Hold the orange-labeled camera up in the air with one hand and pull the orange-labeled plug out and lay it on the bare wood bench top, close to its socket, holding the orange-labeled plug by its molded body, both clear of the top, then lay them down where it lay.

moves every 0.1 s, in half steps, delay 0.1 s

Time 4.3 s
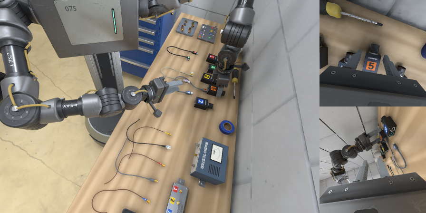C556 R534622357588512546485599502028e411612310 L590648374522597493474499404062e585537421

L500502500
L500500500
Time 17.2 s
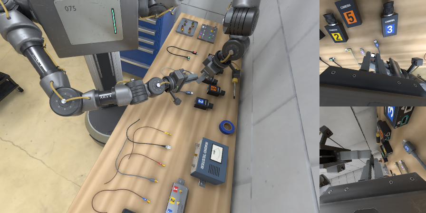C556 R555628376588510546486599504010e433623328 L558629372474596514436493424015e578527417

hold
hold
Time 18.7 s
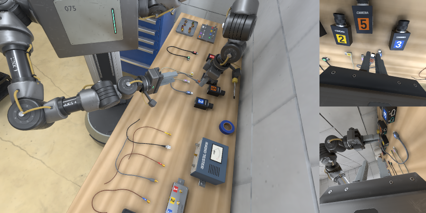C556 R526620367588511545486599504029e406622313 L565640375482598510459501409015e583534419

R492496497 L514556508499484494500
L508542503500490497500
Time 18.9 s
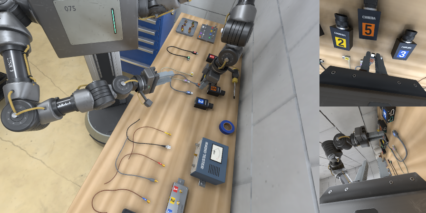C556 R525619366588511546486599504029e405622312 L567646376483598509465502406015e585537418

L503526502
L500514500
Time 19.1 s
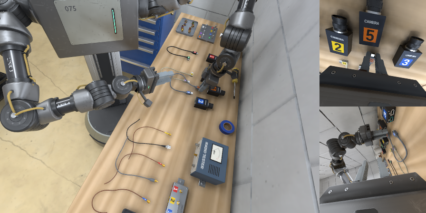C556 R525619366588511546486599504029e405621312 L568650376484598508468503405015e586539417

hold
hold
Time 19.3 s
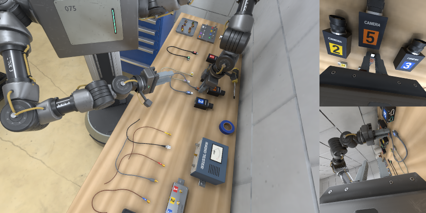C556 R524619366588510546486599504029e405621312 L568651376484598508468502405015e586540417

hold
L500500500498500499514
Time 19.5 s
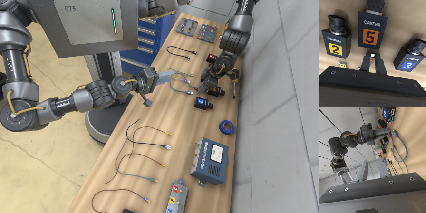C556 R524619366588510546486599504029e405621312 L568651376484598508468502405015e586540417

hold
hold
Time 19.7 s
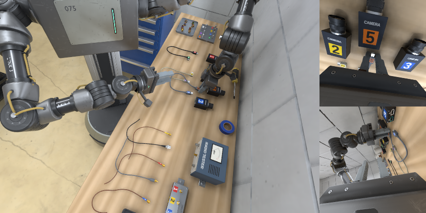C556 R525619366588510546486599504029e405621312 L568651376484598507468502405029e586540418

hold
hold
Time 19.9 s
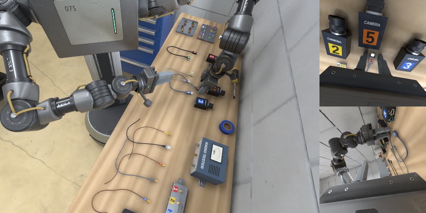C556 R525619366588510546486599504029e405621312 L568651376484598507468502405029e586540417

L500496500
L501484498
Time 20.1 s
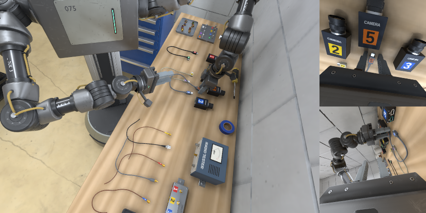C556 R525619366588510546486599505029e405621312 L568651376484598507468502405029e586540418

L504464498
L507440500500500500521
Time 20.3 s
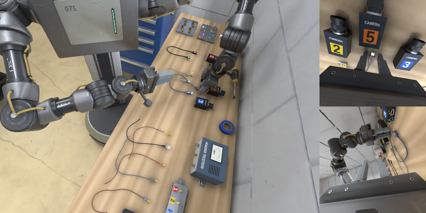C556 R525619366588510546486599505029e405621312 L568648376484598507468502405029e585538419

L508416503
L508408506
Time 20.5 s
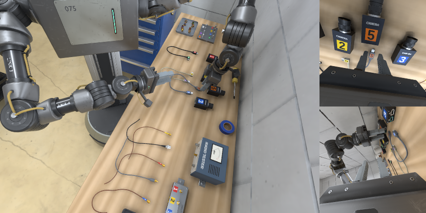C556 R525619366588510546486599505029e405621312 L569642376484598507468502405029e584536420

L506418505
L505442504
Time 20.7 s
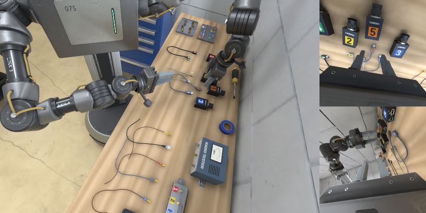C556 R524619366588510546486599504029e405621312 L570631377484599507468501405050e581529427

L503470502
hold
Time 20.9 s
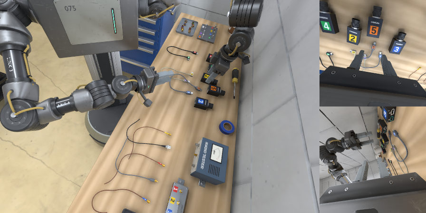C556 R524619366588510546486599504029e405621312 L570627377484599507468502405050e580527428

L500500500
hold
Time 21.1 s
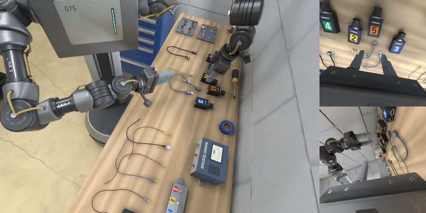C556 R525619366588510546486599505029e405621312 L570627377484598507468502405050e580527428

hold
hold
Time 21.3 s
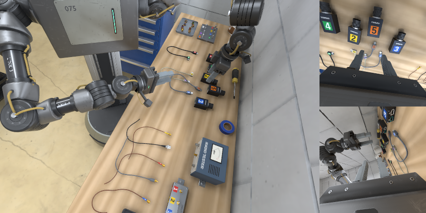C556 R525619366588510546486599504029e405621312 L570627377484598507468502405050e580527428

hold
hold
